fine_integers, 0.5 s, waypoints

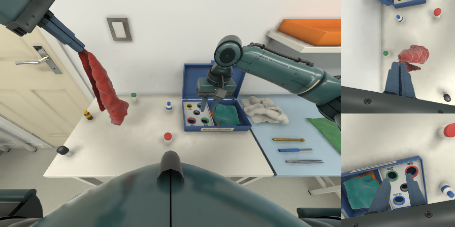R 426 -145 171, 0 2 -100, -1 100 2, 29. L 447 248 386, 34 -33 -88, -89 19 -41, 2. Base. Head 0 48. Camera 108 0 492, 67 0 -74, 0 -100 0
42571,-14482,17099,117,-31376,-247,2913,44726,24837,38628,-18066,23741,-7449,164,0,0,0,3,8376

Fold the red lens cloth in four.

42580,-14518,17055,130,-31402,-236,2913,44921,23349,38626,-18073,23738,-7449,0,-186,1309,0,-18,8362
